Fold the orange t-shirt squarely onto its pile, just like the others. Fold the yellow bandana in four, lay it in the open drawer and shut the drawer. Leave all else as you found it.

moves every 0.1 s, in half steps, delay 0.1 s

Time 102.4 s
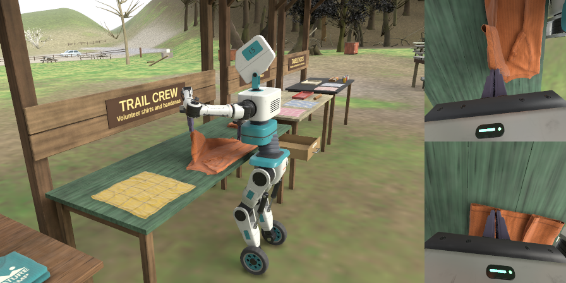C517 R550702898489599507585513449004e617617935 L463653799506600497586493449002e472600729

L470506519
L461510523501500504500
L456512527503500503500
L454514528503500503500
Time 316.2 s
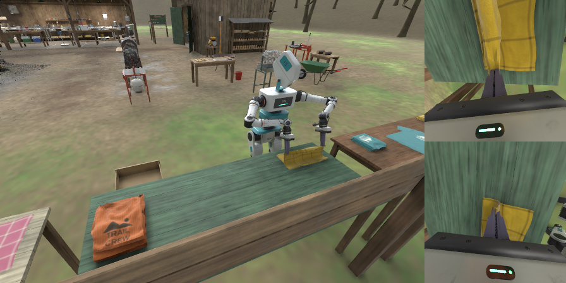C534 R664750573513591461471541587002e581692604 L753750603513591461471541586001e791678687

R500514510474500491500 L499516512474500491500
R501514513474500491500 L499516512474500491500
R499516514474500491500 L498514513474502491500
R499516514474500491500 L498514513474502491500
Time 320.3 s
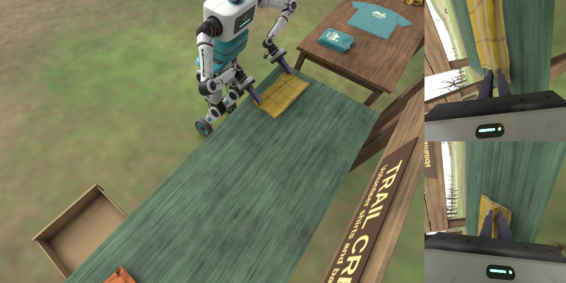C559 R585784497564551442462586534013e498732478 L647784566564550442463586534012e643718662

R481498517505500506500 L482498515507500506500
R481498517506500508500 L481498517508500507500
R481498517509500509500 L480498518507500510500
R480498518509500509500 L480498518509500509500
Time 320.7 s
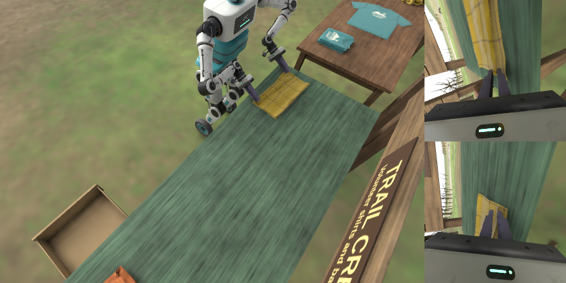C559 R581784501561557445458582538013e497731478 L644784569561556444458583538012e643716664

R480496518509500511500 L480498518511500510500
R481496517513500514500 L481494517513500514500
R484494514514500516500 L484492514514500516500
R489490509515502518500 L489492509515500518500
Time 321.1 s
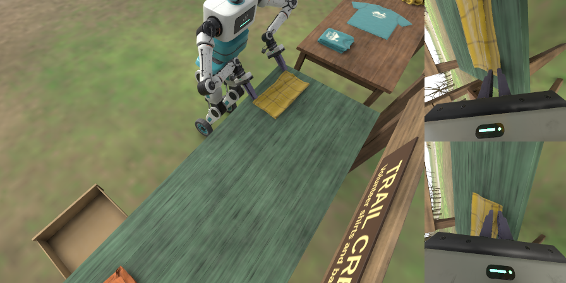C559 R577783505555567450450574545013e497730477 L639783573555566450451575545012e643712665

R494488505517502519500 L494488505517500519500
R497482503518500520500e511464482 L496480502518500520500
R500474500518500520500 L500476500519500522500
R503466497521500521500 L505468498521500521500
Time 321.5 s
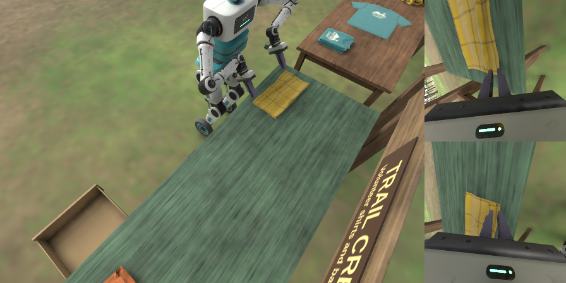C559 R576780506544580459441560553013e500723474 L638779574544580459441560554012e645705664

R506462493522500523500 L506462495522498523500
R508456490522500525500 L509456491522498523500e514454474
R513452490522500523500 L510452489522500523500e514456472
R512462492516500517500 L508462490515500519500e509466476
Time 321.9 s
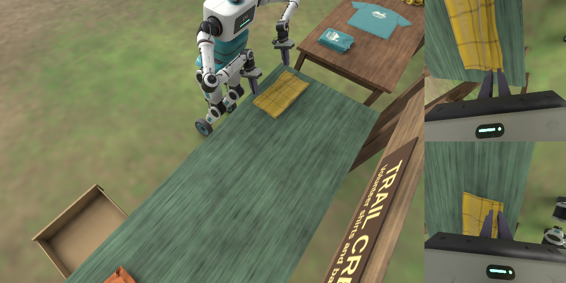C559 R578770504529592473432540562013e503714471 L640770573530591473432540562012e648696659

R506476495509500511500 L504476494509500511500e505482482
L501490497504500505500
hold
R500502500
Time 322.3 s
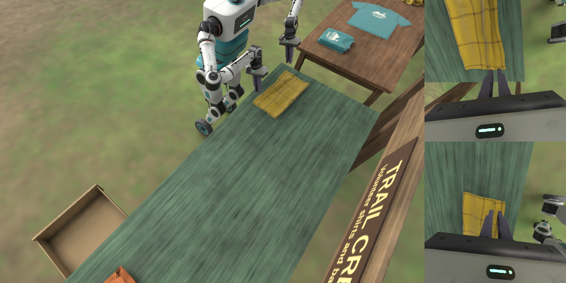C559 R579766503523595479429531564013e505711471 L641765571523595479430531564012e648693657

R500500500 L500500500
R502500499 L502500499
R507506501503500503500 L503506492503500503500
R516514501508500507500 L506516480508500507500
R531528501513500514500 L510530460513500514500
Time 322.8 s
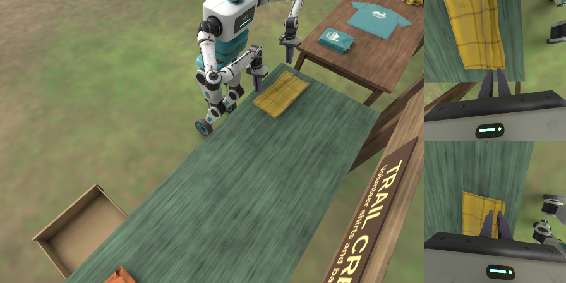C559 R580767503521596481429529564013e507712471 L641766570521596481429529564012e649694653

R547540503517500519500 L515540445517500519500
R553544505520500520500 L514544439518500520500
R553544505520500520500 L516544438518500520500
R550542504518500520500 L516542438518500520500
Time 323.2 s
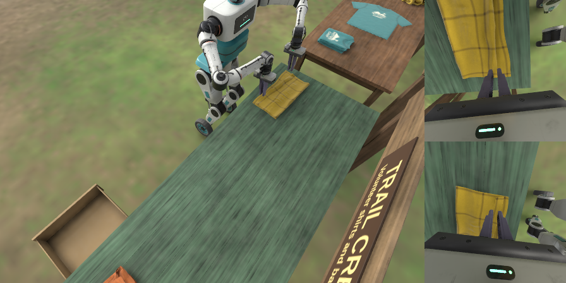C559 R590775504507600494426509567013e520715475 L644775558507600494426509567012e651698633

R548540504518500520500 L515540441517500519500
R538528502513500514500 L512530455513500514500
R522518501508500507500 L510518474508498507500
R510512498 L504512489502498504500
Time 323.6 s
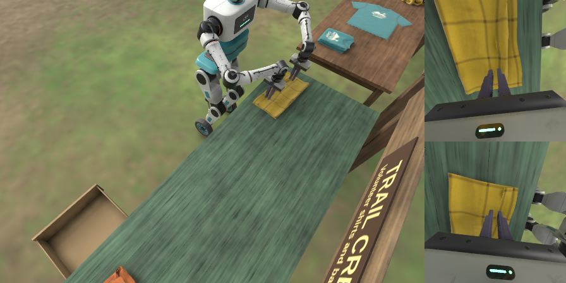C559 R600783504493600506426491567013e532717481 L647783547493600506427491567012e647702616

R504512498 L501512497
R500512500 L503512501499500498500
R500512500 L503514501
R499512498 L500514500
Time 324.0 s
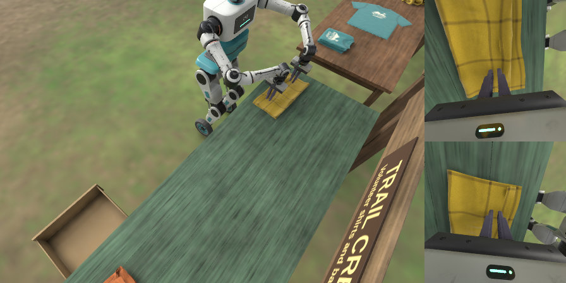C559 R600785505493599507426490567013e532718482 L647785546493599507426490567012e647704615

R499514498 L500512500
R500514500 L500512500
R500510500500502500510 L500512500500500500510
R497506503499500498500 L497506503497500499500
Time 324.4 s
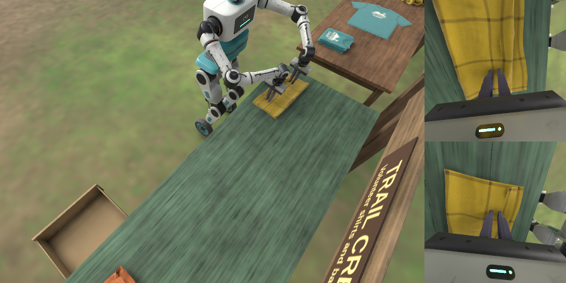C559 R600788504493600507426490567013e532720482 L647788546493600507426490567012e646705615

R494502505496500495519 L494502505496500495520e506492513
R490502507 L493502508496500495500
R492504506497500497509 L493502508497500497525
R493504508 L494502507
